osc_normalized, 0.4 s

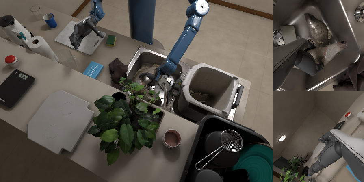R 504 -569 497, 100 8 4, 7 -99 9, 136, tips 21 -15 175, 30 148 177, 6 149 178, -18 150 173, -40 147 146. L 663 -284 126, -61 -68 -41, -33 -25 91, 40, tips 25 -44 174, 29 -107 178, 5 -105 178, -18 -104 172, -39 -116 155. Camera 1258 -504 1242, -41 12 -91, 32 95 -2

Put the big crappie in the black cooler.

[-0.001, 0.003, 0.001, 0.000, 0.000, 0.000, -1.00, 0.000, 0.000, 0.000, 0.000, 0.000, 0.000, 0.000, 0.000, 0.000, 0.000, 0.000, 0.000, 0.000, 0.000, 0.000, 0.016, 0.195, 0.302, 0.067, 0.112, -0.053, 0.63, -0.014, 0.004, 0.005, 0.000, 0.000, 0.000, 0.000, 0.000, 0.000, 0.000, 0.000, 0.000, 0.000, 0.000, 0.000]
